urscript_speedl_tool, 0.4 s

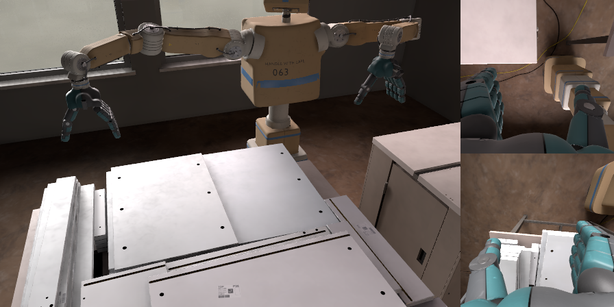R -536 691 1254, -1 100 -2, 93 2 35, 156, tips 0 -94 181, 43 90 184, 14 90 184, -14 90 184, -43 90 184. L 637 690 1534, 0 100 0, -96 1 -28, 156, tips 0 97 180, 43 -93 183, 14 -93 183, -14 -93 183, -43 -93 183. Camera 1683, -1 54 84, 100 1 0

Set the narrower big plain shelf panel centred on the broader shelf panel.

speedl(in_tool([-0.082, -0.026, 0.002, 0.16, -0.12, -0.67]), a=5) # right
rq_move(50) # right
set_thumb([0.000, 0.028, -0.001]) # right
set_index([0.000, -0.037, 0.001]) # right
set_middle([0.000, -0.037, 0.001]) # right
set_ring([0.000, -0.037, 0.001]) # right
set_little([0.000, -0.037, 0.001]) # right
speedl(in_tool([0.000, 0.000, 0.000, 0.00, 0.00, 0.00]), a=5) # left
rq_move(0) # left
set_thumb([0.000, 0.000, 0.000]) # left
set_index([0.000, 0.000, 0.000]) # left
set_middle([0.000, 0.000, 0.000]) # left
set_ring([0.000, 0.000, 0.000]) # left
set_little([0.000, 0.000, 0.000]) # left
